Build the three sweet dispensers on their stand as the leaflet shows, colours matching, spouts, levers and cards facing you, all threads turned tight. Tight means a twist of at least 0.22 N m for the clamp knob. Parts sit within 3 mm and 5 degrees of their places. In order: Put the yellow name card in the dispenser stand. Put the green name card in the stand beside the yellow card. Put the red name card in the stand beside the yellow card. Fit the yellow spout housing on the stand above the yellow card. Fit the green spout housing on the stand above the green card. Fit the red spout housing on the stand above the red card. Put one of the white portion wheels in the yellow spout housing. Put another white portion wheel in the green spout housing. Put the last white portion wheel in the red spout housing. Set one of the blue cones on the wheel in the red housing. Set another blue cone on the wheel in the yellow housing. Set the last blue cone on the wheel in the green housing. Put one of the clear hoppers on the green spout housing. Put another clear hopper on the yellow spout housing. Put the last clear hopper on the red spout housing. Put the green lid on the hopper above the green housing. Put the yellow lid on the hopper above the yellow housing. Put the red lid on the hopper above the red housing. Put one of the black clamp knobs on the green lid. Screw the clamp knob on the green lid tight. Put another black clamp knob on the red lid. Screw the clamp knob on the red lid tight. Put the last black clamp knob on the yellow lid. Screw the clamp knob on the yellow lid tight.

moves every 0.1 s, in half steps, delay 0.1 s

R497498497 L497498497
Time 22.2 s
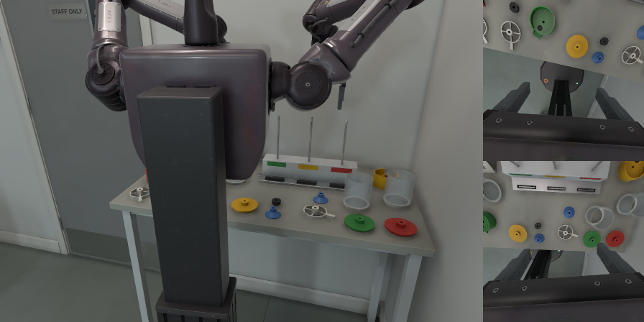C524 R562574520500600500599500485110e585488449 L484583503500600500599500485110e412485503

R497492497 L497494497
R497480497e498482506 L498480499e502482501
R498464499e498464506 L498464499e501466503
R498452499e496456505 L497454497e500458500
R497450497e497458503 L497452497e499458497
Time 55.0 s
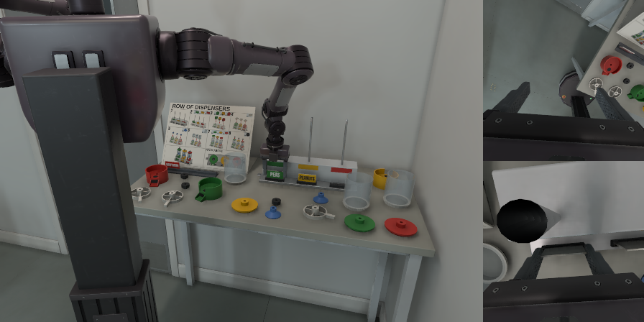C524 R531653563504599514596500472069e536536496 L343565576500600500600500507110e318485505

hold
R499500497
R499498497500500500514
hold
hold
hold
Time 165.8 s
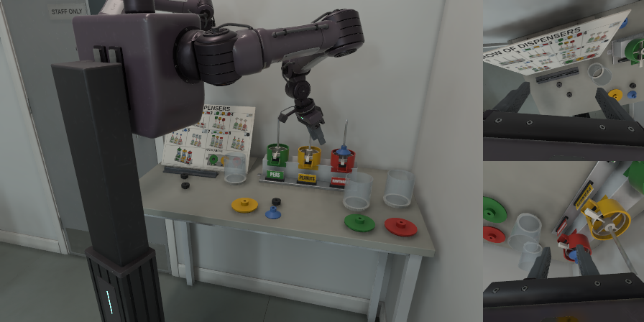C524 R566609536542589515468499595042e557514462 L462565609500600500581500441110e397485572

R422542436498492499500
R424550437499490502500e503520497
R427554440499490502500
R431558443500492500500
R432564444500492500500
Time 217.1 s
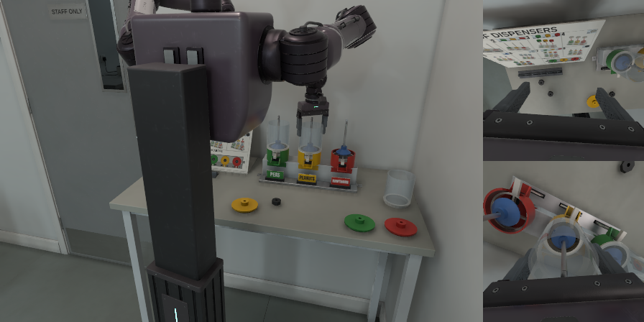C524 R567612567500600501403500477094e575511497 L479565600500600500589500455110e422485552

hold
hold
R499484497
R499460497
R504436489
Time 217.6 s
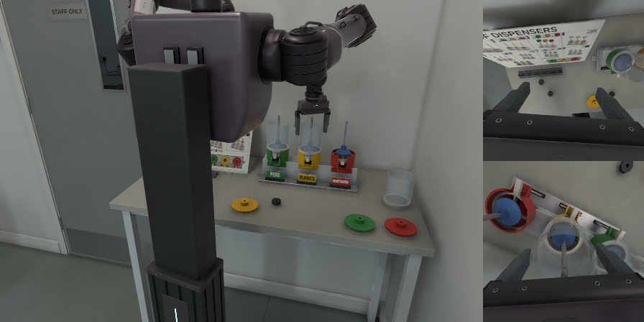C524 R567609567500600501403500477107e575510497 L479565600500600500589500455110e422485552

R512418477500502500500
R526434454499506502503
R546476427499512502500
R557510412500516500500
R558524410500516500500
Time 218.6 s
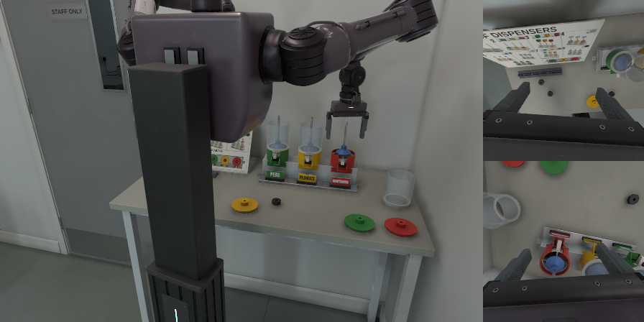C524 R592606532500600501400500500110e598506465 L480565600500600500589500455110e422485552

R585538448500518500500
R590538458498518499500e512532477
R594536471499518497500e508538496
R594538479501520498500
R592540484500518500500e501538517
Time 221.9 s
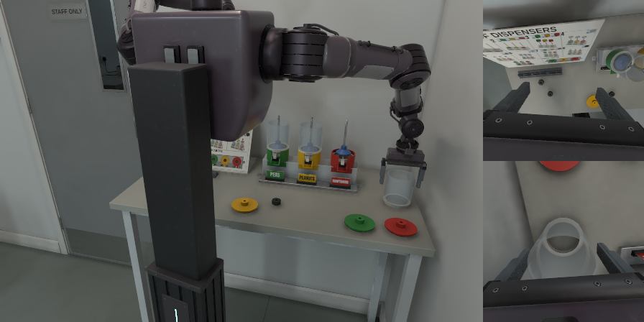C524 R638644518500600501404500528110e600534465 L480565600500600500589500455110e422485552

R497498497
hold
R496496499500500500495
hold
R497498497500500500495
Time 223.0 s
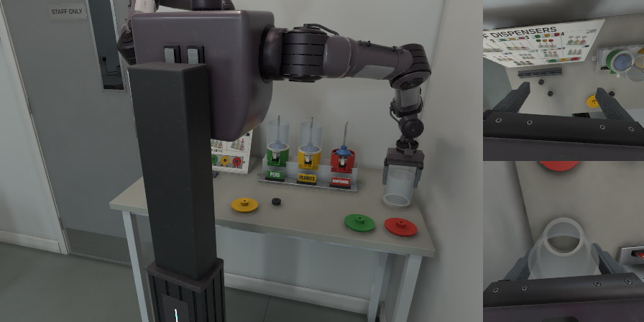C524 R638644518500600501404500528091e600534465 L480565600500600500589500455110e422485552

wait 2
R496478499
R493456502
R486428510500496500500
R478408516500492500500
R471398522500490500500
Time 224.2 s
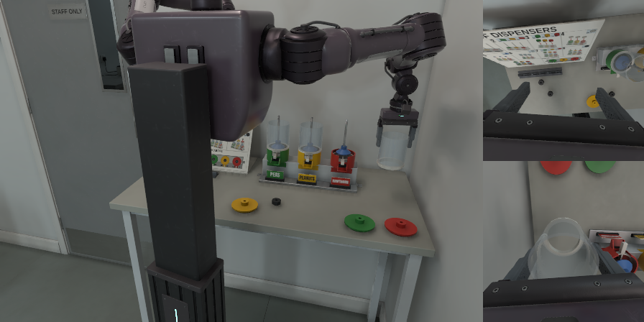C524 R629607526500600501401500514091e602515459 L480565600500600500589500455110e422485552

R462398532500482500500e477446530
R459400535500482500500e471442537
R456406538500484500500e462440544
R449412544500484500500e454440550
R440426552500484500500e449450557
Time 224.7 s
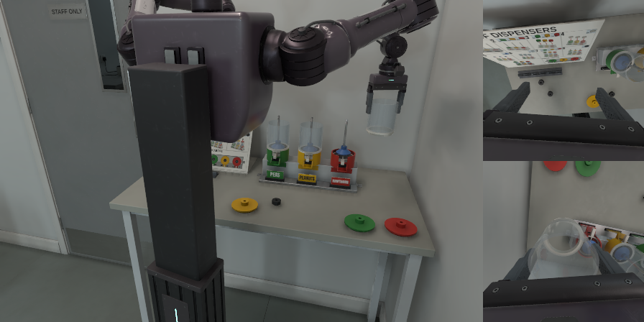C524 R619580536500600501400500498091e596499465 L480565600500600500589500455110e422485552

R433446560500484500500e449470565
R427482566500484500500e451494570
R427518566500484500500
R446556547500486500500
R468586525502490501500
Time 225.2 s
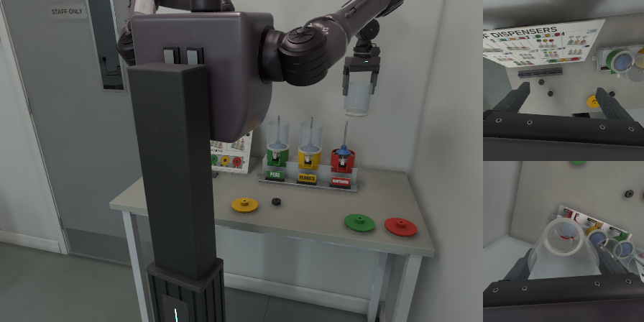C524 R601571554500600500402500482091e584492480 L479565600500600500589500455110e422485552

R489602507502494501500
R499606497
R500596494
R500580494
R499556496
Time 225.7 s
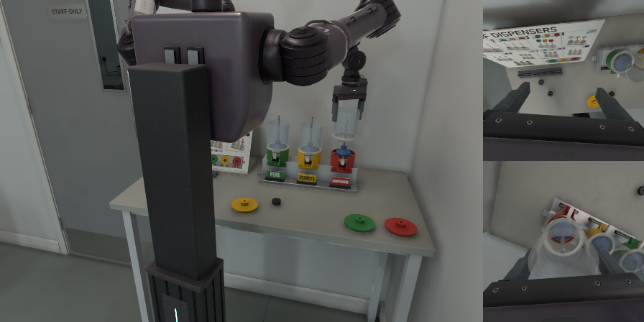C524 R597598558499600500403500477091e585505486 L480565600500600500589500455110e422485552

R497536497
R497516497
hold
hold
hold
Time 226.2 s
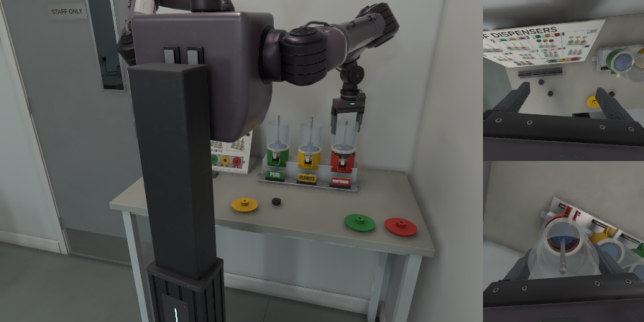C524 R597607558500600500403500477091e586510487 L479565600500600500589500455110e421485552

R499498497
R499500497
R499504497
R499506496
R499508496e497520508
R499508496e501524504
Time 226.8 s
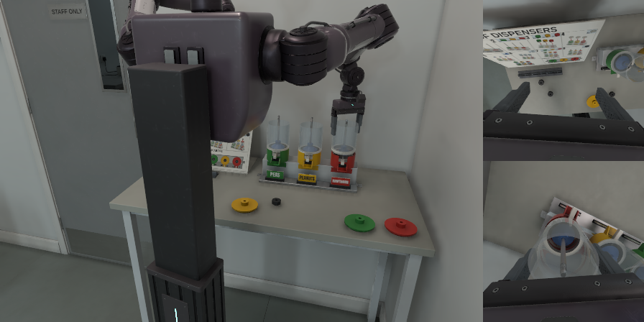C524 R597609558500600500403500477091e586511487 L479565600500600500589500455110e422485552

R499512496
R499508497
R497502497
hold
hold
hold
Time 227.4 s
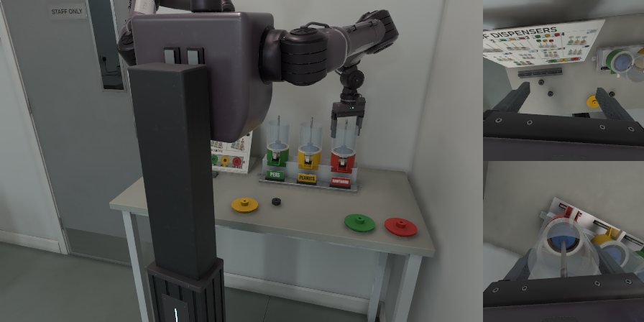C524 R598611558500600500403500477091e587514487 L479565600500600500589500455110e422485552

hold
R499498496
R500498494
hold
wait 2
R499502497
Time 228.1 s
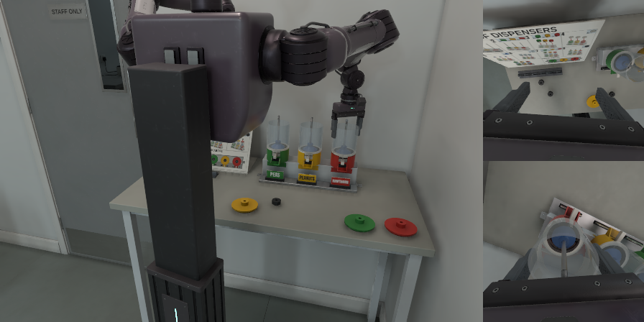C524 R598611557500600500403500477091e587514487 L480565600500600500589500455110e422485552

R499506497
R497504497
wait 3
R499498496500500500516
hold
hold
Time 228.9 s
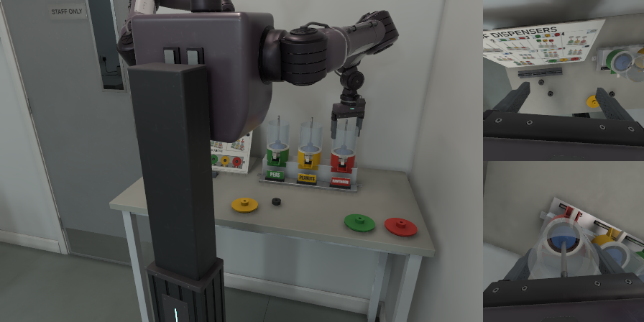C524 R598612557500600501403500477091e587515487 L479565600500600500589500455110e422485552

hold
hold
hold
R499494497
R499474497
R497448495
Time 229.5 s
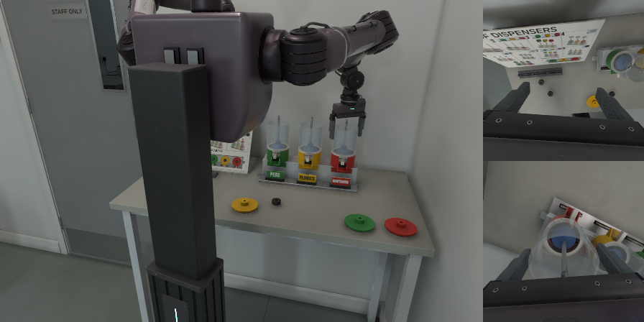C524 R598612557500600500403500477107e587515487 L480565600500600500589500455110e422485552

R496426486
R497418472498500499495
R496446437496500499500
R494486405492500497500
R493514394490500499500
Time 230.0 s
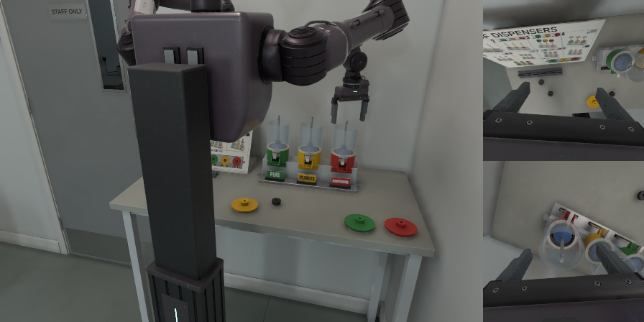C524 R597595551501600499403500477107e591505479 L479565600500600500589500455110e422485552

R495530397488500498500
R493542401488500498495
R491550406488500498500
R492556411488500498495
R493560415488500498500
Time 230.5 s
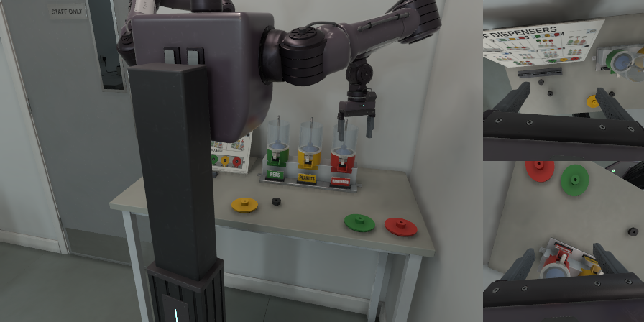C524 R596604523503599489403500477097e600507462 L480565600500600500589500455110e422485552

R492566417489500496495
R493570422489500496500e507524492
R494574424488500498495e505528497
R494576429488500498500e503532503
R494576430491500497495e504540499
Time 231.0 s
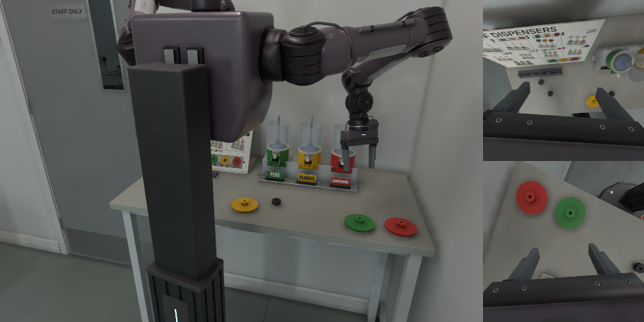C524 R594623501505597478403500477082e603515456 L480565600500600500589500455110e422485552

R494574437491500497500e506558494
R495570446492500497495e501560490
R496560454e501548492
R497544472500500500495e499534496
R498532482e498528499
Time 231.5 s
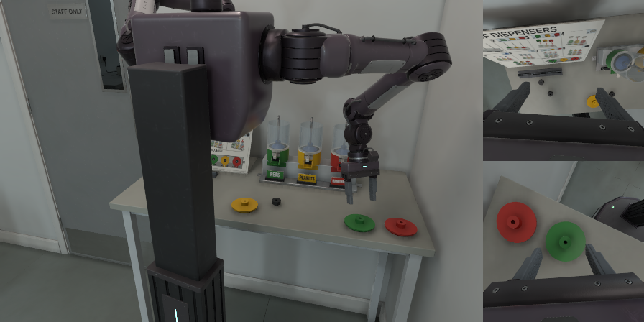C524 R593644485507595471403500477072e604528453 L480565600500600500589500455110e422485552

R497514495500500500495
hold
R496498499501500498495
hold
R499498497500500500495
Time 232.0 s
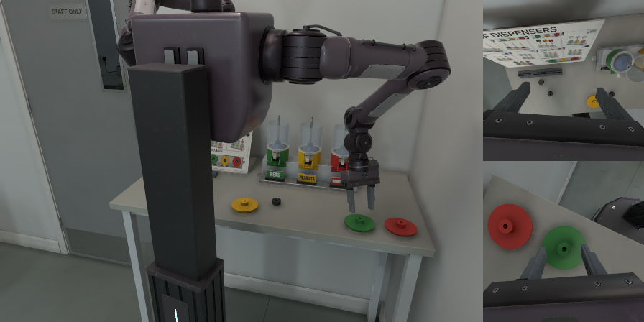C524 R593648483508595470403500477057e604531452 L480565600500600500589500455110e422485552

hold
R498502499500500500497
R498516499
R498530499e494526511
R498532499e494534506
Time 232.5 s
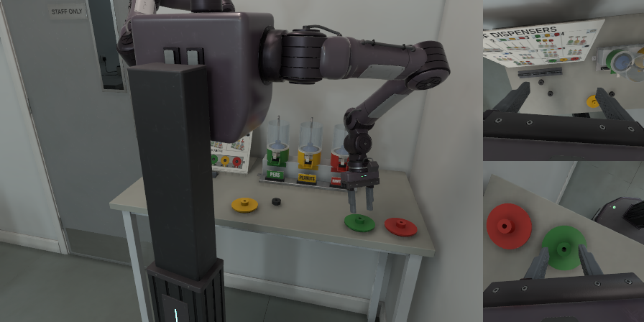C524 R593650483507595470403500477049e604532453 L480565600500600500589500455110e422485552

R498530499
R498524499
R498516499
R498508499
hold
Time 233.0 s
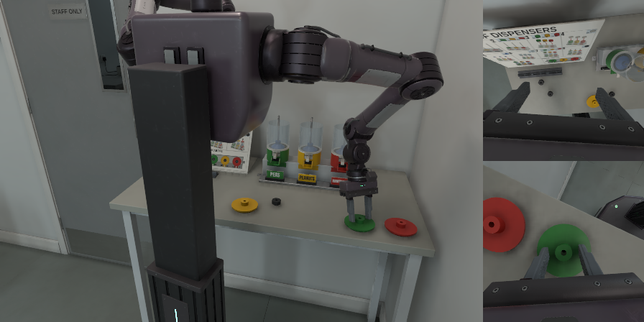C524 R593658483507595470403500477049e603538454 L480565600500600500589500455110e422485552

hold
R499498497500500500460
R499498497500500500460
R499498497500500500460
R498498499500500500460
R498498499500500500468
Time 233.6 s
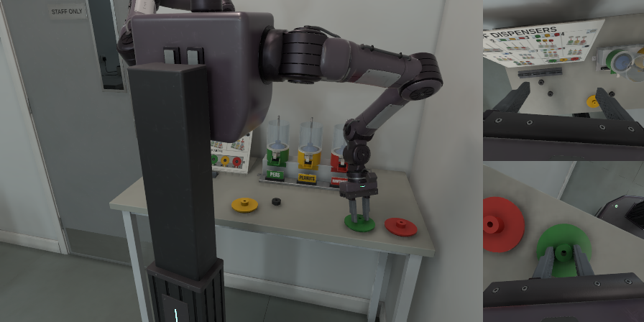C524 R593658483507595470403500477027e602538455 L480565600500600500589500455110e422485552

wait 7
R497498501
hold
hold
hold
R496480501
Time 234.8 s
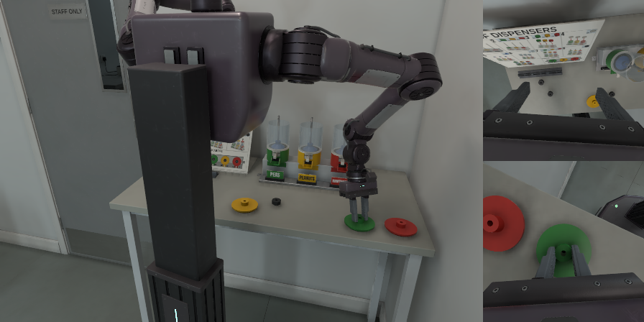C524 R593658484507595470403500477026e602538455 L480565600500600500589500455110e422485552

R493458508500504500500
R481438525500518500500
R467426542500536500500
R457420553500558500500e497474527
R452422560500576500500e495460539
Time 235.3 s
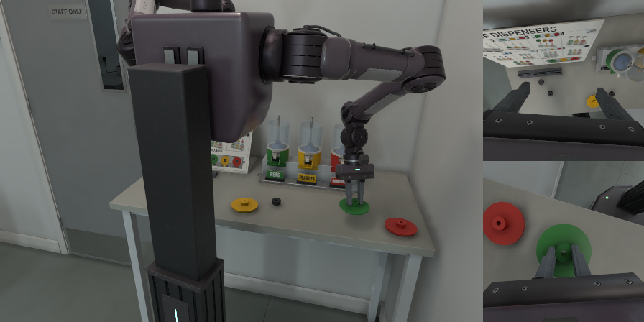C524 R588644491501595470400500497026e603534454 L480565600500600500589500455110e422485552

R452426562498582499500e493456534
R452426562498582499500e494460523 Le508500501
R454428562500584500500e496470511
R453430564500584500500e499470508
R452432566500582500500e500476506
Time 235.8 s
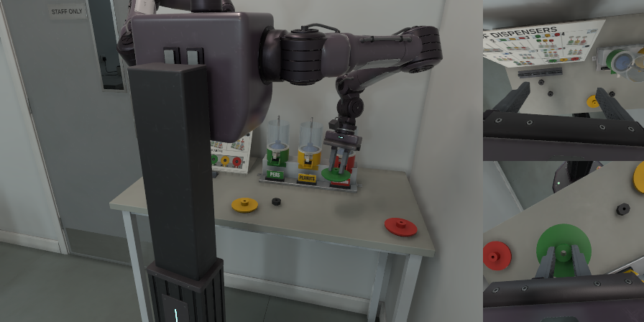C524 R575623509479595478428500569026e603523459 L479565600500600500589500455110e422485552

R452434568500582500500
R453436571500584500500
R452438575500584500500
R451442576500584500500
R451446576500584500500
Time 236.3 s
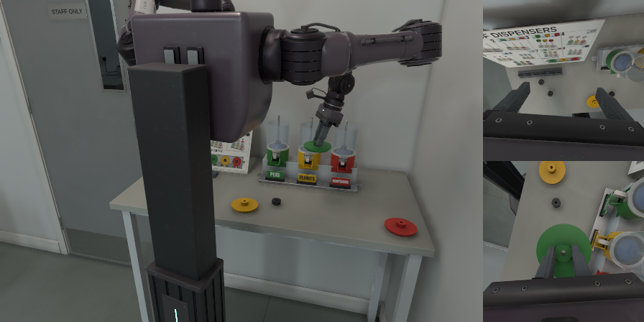C524 R562605529470595499499500600026e602520460 L480565600500600500589500455110e422485552

R450448578500584500500e491494533
R452450579502584501500e481490544
R451454583502584501500e475492557
R451460583500582500500
R451464583500582500500
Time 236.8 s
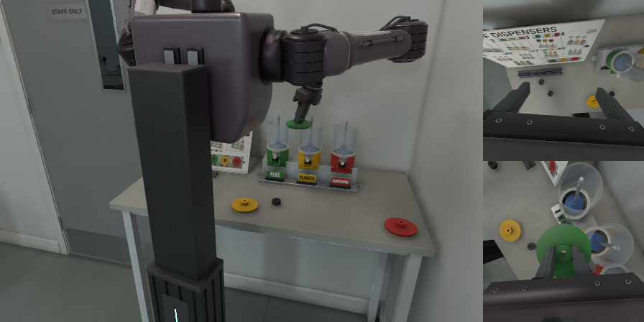C524 R549592552479595522572500570026e599519470 L480565600500600500589500455110e422485552

R449468582500576500500e440472585
R452474575500556500500e436466578
R457482564502534501500e440484564
R471498543502516501500e455500546
R483510524e471506528
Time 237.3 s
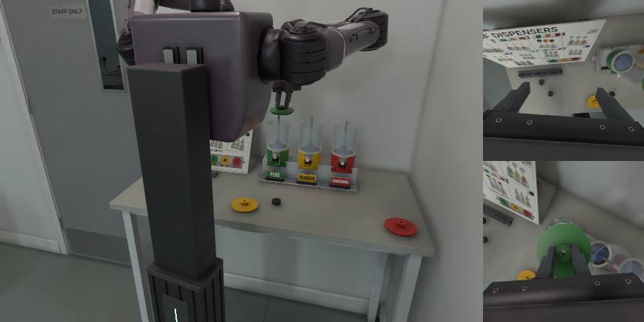C524 R536586574492595529597500525026e584513490 L479565600500600500589500455110e422485552

R496508507
R501502498500500500500
hold
hold
hold
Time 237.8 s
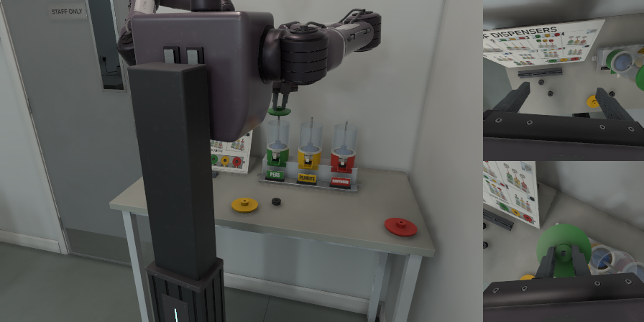C524 R535588576493595530597500524026e580514494 L480565600500600500589500455110e422485552

hold
R504498495
hold
hold
hold
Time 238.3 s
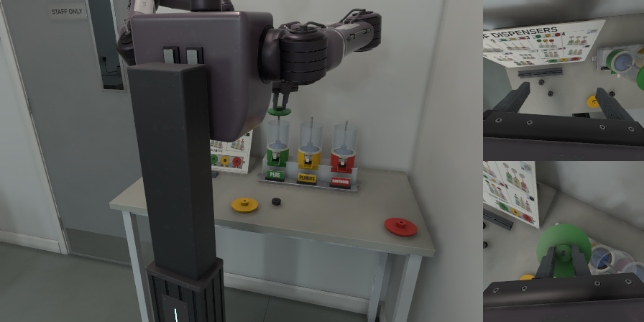C524 R535588576493595530597500524026e580514493 L479565600500600500589500455110e422485552

hold
R501502498
R500504500
R500506500
R500508500
R499510497
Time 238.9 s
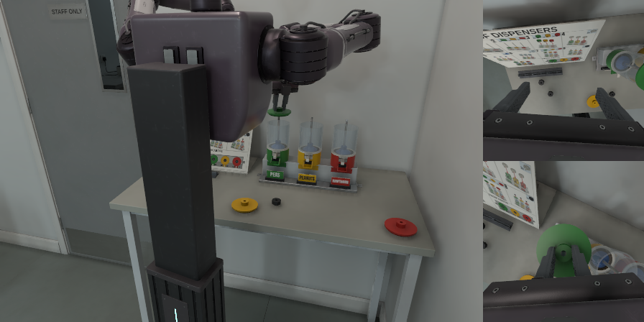C524 R535589576493595529597500524026e580514494 L479565600500600500589500455110e422485552

R499510496
hold
hold
R501498498
hold
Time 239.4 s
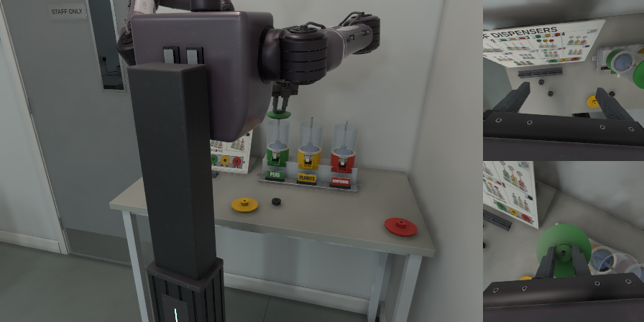C524 R535591576493595529597500524026e580516494 L479565600500600500589500455110e422485552

R499500496
R499508496
R501516498
R501518498
R501516496
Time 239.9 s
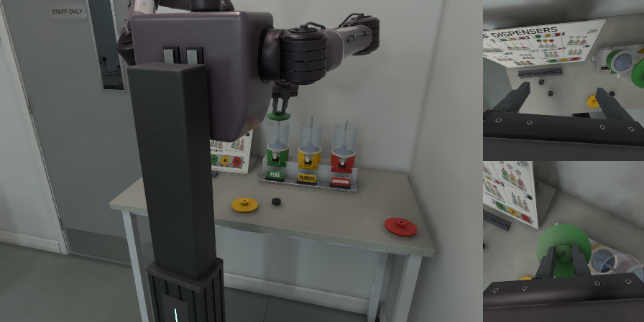C524 R535593577493595529597500524026e580517494 L479565600500600500589500455110e422485552

hold
R501506496
hold
hold
R501500496
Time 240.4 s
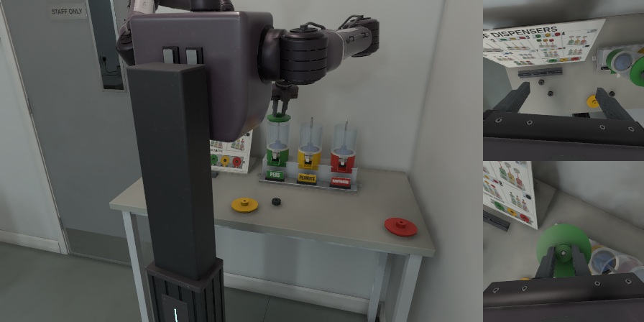C524 R535594577493595530597500524026e580518494 L479565600500600500589500455110e422485552

R501494496
R499492496
hold
R499496496502500501500
hold
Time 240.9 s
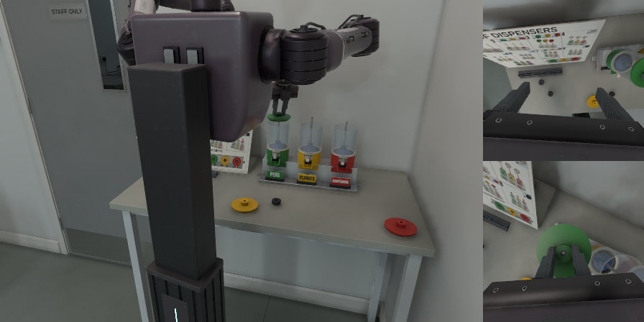C524 R535594577493595530597500524026e580517494 L479565600500600500589500455110e422485552

R501498496
R501498496
R501500496502500501500
hold
R499502496
R499504496
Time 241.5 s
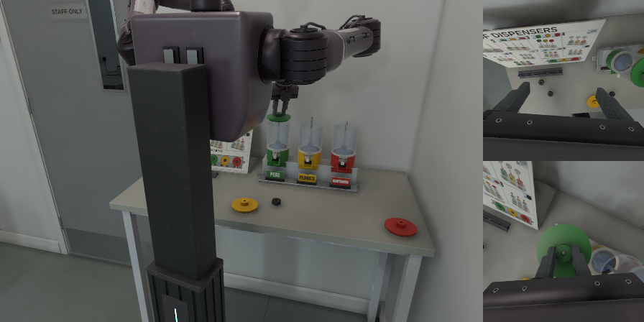C524 R535594577492595531597500524026e581518494 L479565600500600500589500455110e422485552

R499506496
R501504496
hold
hold
hold
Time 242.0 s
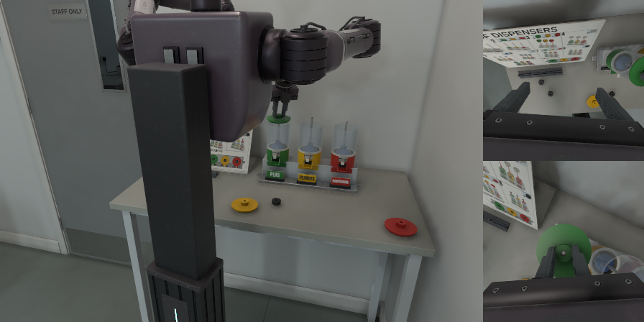C524 R535595576492595531597500524026e581518494 L479565600500600500589500455110e422485552

R501506496
R501516498
R501520498
R501516496
R501508496
hold
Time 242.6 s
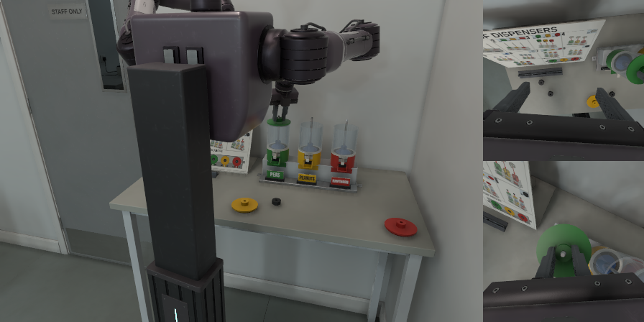C524 R535599577492595531597500524026e581521494 L479565600500600500589500455110e422485552

hold
hold
hold
R501498496500500500516
hold
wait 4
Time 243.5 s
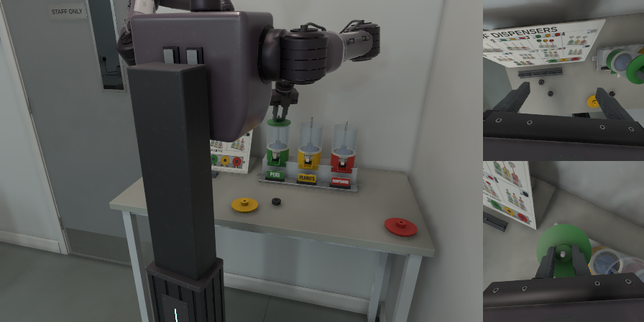C524 R535599577492595531597500524026e581521494 L479565600500600500589500455110e422485552

hold
hold
R499494496
R496474492
R491458484e501476496
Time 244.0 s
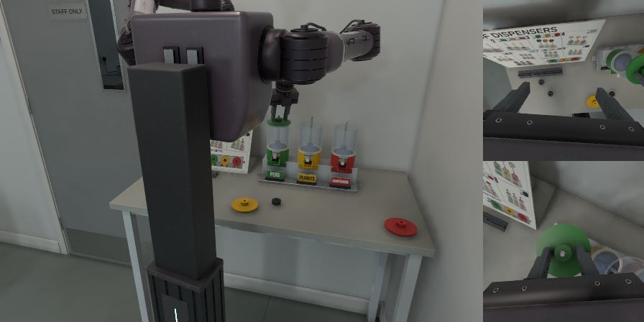C524 R535598576492595531597500524042e581520494 L479565600500600500589500455110e422485552

R474472453e510482489
R457496422500500500506
R448514409
R446524408
R449534413e506520496
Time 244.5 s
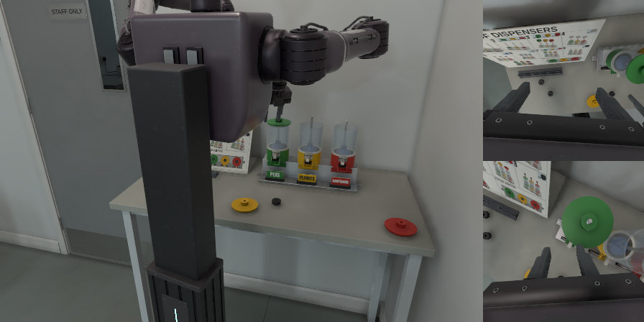C524 R525596559492595531597500524042e585519490 L479565600500600500589500455110e422485552

R452544418498496499500e498522506
R453556421492488497500e490526511
R455562421487478496500e485526518
R458568425483472494500
R461572428483470494500
